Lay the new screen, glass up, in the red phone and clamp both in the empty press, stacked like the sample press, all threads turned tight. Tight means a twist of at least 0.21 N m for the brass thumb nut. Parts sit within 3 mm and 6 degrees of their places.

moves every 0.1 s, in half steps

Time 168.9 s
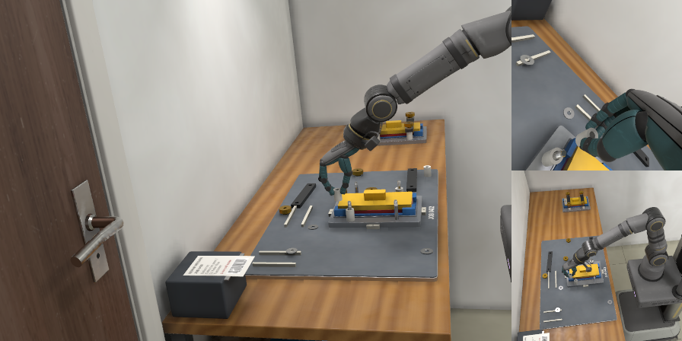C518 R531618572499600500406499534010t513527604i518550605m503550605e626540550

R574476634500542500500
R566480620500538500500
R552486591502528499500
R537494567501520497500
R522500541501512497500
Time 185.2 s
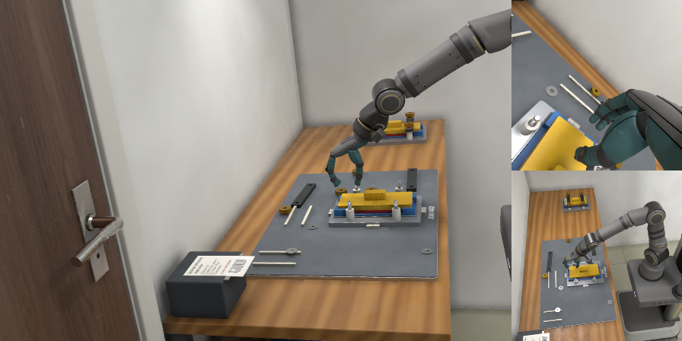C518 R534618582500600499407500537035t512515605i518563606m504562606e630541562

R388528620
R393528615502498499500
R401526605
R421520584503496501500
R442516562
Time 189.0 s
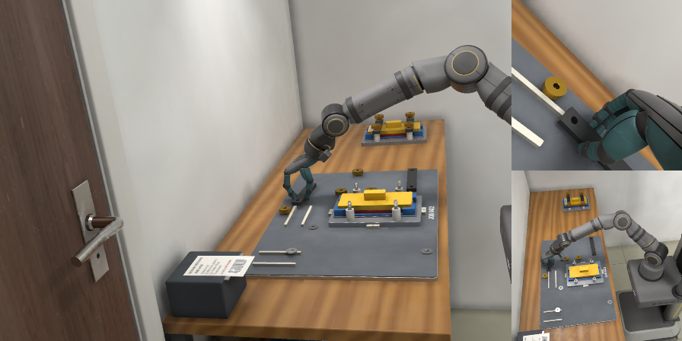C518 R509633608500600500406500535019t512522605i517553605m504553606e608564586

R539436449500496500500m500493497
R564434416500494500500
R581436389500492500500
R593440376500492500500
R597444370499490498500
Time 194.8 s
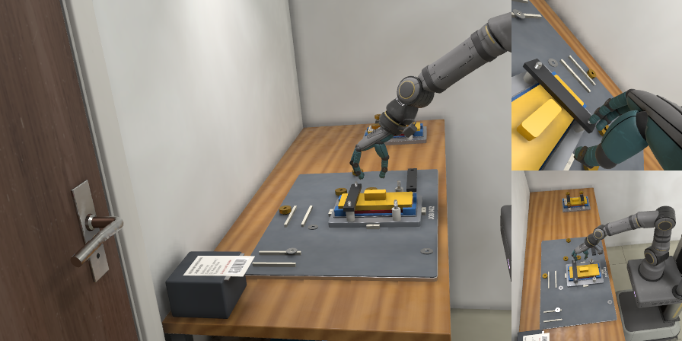C518 R554619592499600503404498528035t513515605i518563606m503563606e637538545

R604514621497496499500
R605516623497496499500
R604516621497496499500
R598516617497496499500
R591516607
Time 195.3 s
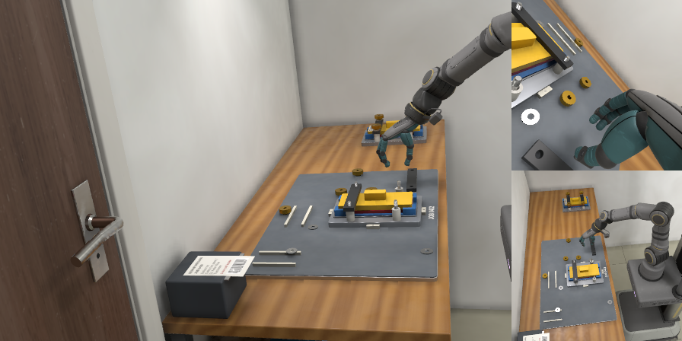C518 R574622615499600501403498525035t513515605i518563606m503563606e638538553

R575514590499498498500
R557510567499498498500
R539508544
R522504526
R511502515
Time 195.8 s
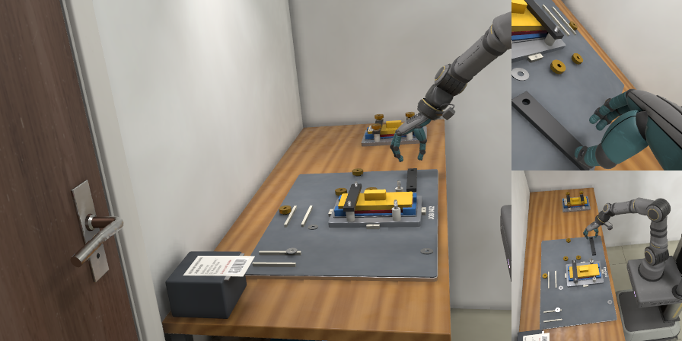C518 R583624626499600500403499524035t513515605i518563606m503563606e639539561

hold
hold
hold
hold
R499516498499500498500
R499532498
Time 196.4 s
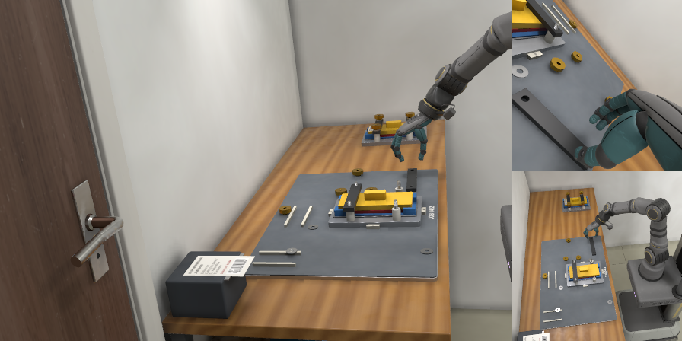C518 R584625627500600500403500524035t513515605i518563606m503563606e639540561

R499550498
R499560498
R499556498
R500544500
R500526500
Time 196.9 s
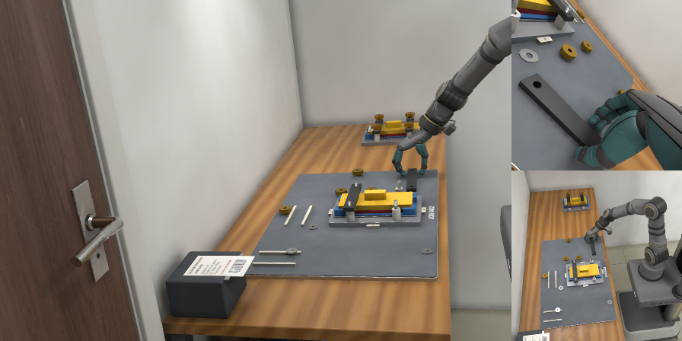C518 R584635626500600500403500524035t513515605i518563606m503563606e639541567

hold
hold
Rm500499500
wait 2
Rt500505500i500494500m500494500
hold
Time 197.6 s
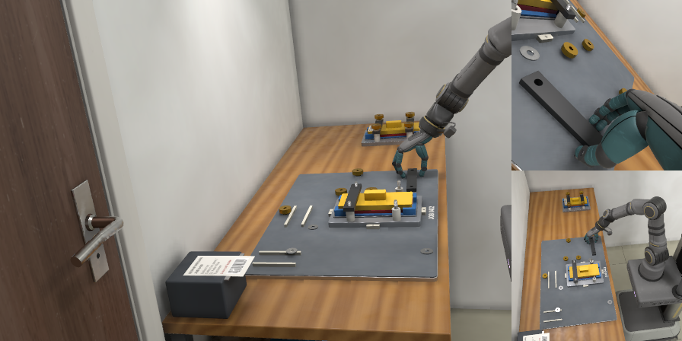C518 R583635626500600500403500524031t513517605i518560606m503562606e639542568

Rt500505500i500493500
R500504500t500505500i500493500m500493499
Rt500505500i500493500m500493499
Rt499502500i500498499
Rt499499500m500495500
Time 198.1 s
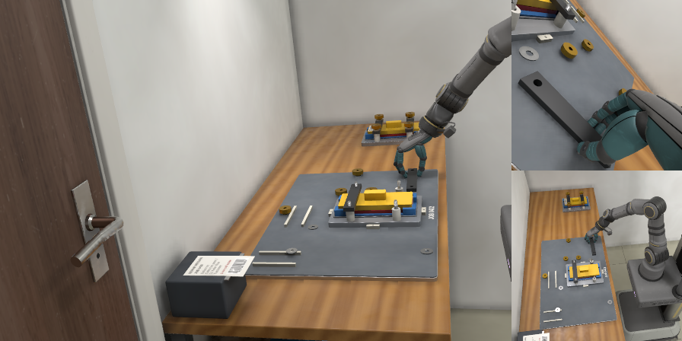C518 R583635626500600500403500524021t513521605i518556606m503555605e639542568

Rt500507498i500492498m500498499
Rt501514496i499488497m500497498
Rt502520494i499485496m500495498
R500494500t502519494m500495498
R500480500
R496456491t502517495
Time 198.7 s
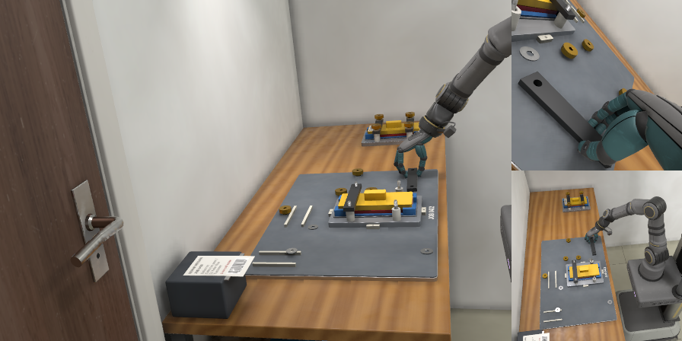C518 R584635626500600500403500524019t513523604i518554606m503555605e639541567

R489430474
R479412450
R467400423500502500500
R458410396
R449434374e502496371
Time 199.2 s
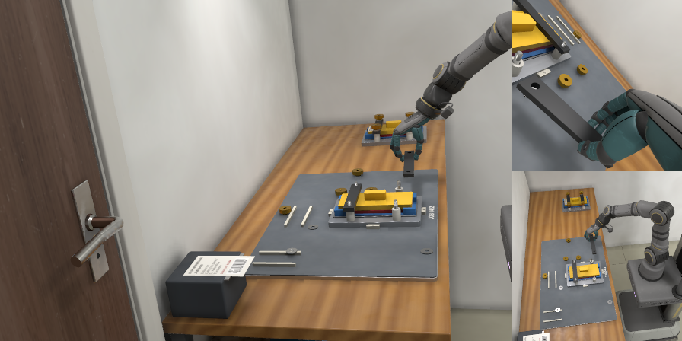C518 R579619617500600500403500525019t513523604i518554606m503555605e639538551

R442462359497502499500
R439484352
R443498357497502499500
R448502368
R459508394
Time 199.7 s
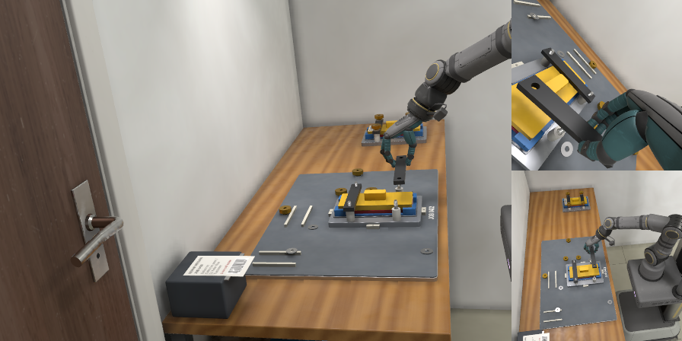C518 R569615589500600500404501526019t513523604i518554606m503555605e641540529

R471516427
R482520458
R490516481e498502494
R494510492
hold
